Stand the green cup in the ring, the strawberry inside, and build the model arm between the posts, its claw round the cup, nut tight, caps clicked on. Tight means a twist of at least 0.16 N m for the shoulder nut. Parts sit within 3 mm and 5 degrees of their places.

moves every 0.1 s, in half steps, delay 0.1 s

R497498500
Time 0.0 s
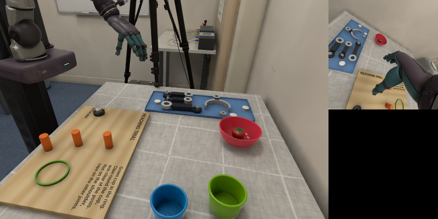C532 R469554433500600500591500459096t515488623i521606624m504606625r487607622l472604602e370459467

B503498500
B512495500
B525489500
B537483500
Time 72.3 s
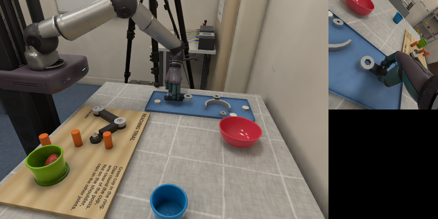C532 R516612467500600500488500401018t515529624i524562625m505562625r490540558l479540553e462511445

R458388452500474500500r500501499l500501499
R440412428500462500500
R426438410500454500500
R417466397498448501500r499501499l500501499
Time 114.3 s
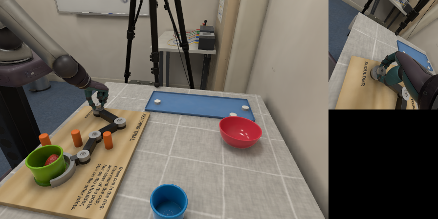C532 R429609434499600501556500583022t517529625i523566625m507565624r490543556l478542551e367486402

R497500499499582498500
R497500499500582500500
R497500499500582500500
R500500500500580500500
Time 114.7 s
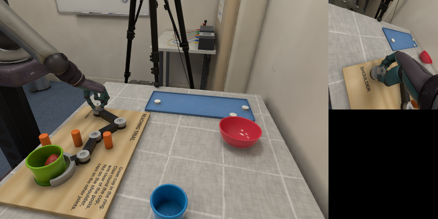C532 R429609434500600501587500548022t517528625i523566625m506564625r490543556l478542551e359486399

R500500500498580501500e467554447
R500500500498580501500
R499500498498582501500
R499500498499582498500
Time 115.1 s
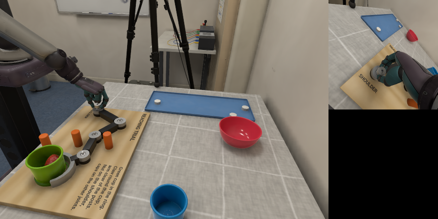C532 R429609434499600501600501505022t516528625i523565625m506564625r490543556l478542551e353493392

R500500500499582498500t501518495i499489497
R500500500497582499500e565538494
R500500500498582501500
R502500499498582501500
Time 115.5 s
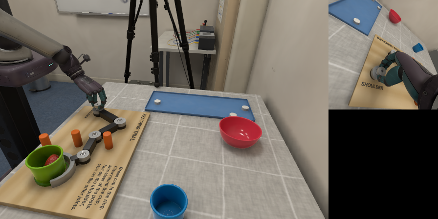C532 R429609434500600501591500459022t516528625i524565625m506564625r490543556l478542551e359501388

R502500499498582501500e587530519
R502500499498580501500
R502500499498580501500
R501500497498582501500
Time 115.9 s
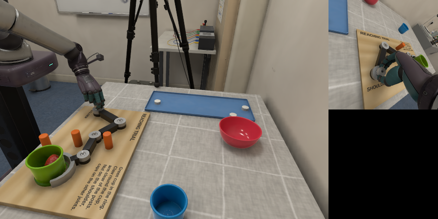C532 R429609434500600501563501423022t515527625i524564625m506564625r490543556l478542551e372506390

R501500497498582501500e569530526
R502500499498582501500
R502500499498582501500
R502500499498578501500e546532518
